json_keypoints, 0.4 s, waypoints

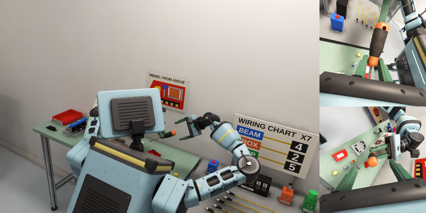R 452 -74 304, 0 82 -58, 34 55 77, 84. L 457 28 233, -32 -76 -57, -94 18 29, 27. Base. Camera -698 -559 979, 81 44 -40, 50 -86 6
{"right": {"points": [452.4, -171.8, 373.4, 434.3, -102.3, 264.0, 469.5, -45.4, 344.0]}, "left": {"points": [495.1, 119.2, 301.0, 434.8, 32.5, 239.4, 478.8, 23.9, 226.1]}, "base": [0.0, 0.0, 0.000]}

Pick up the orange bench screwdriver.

{"right": {"points": [452.3, -118.4, 336.2, 434.5, -48.3, 227.1, 469.6, 8.1, 307.5]}, "left": {"points": [495.5, 119.1, 300.7, 447.7, 30.2, 235.1, 466.5, 26.5, 229.4]}, "base": [-0.1, -0.1, 0.000]}
